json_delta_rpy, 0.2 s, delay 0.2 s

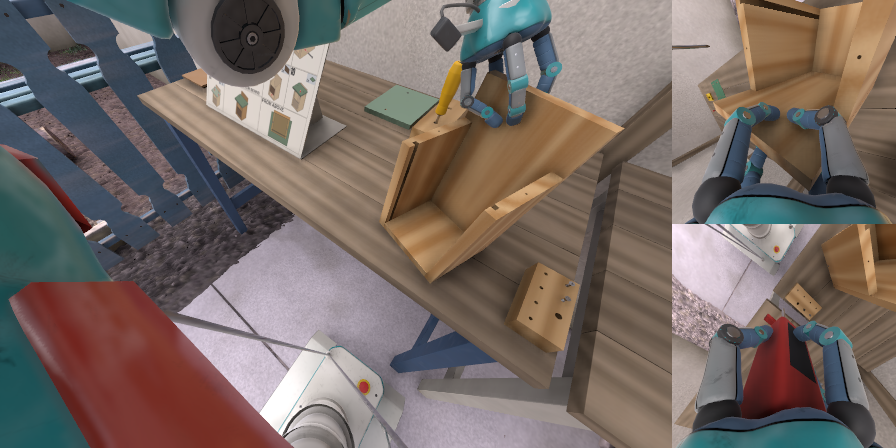R 329 -187 1171, -1 2 -100, 99 -17 -1, 34, tips 0 -25 122, 22 0 122, 0 23 122, -26 0 122. L 496 20 1068, -26 -60 -75, -42 78 -48, 17, tips 0 14 121, 15 0 123, 0 -16 122, -16 0 122. Base. Head 35 55. Camera 135 42 1226, 47 33 -82, 57 -82 0

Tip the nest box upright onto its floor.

{"right": {"grip": 0.15}, "left": {"rotation": {"roll": -0.5, "pitch": 0.2, "yaw": 0.0}, "grip": 0.01}}
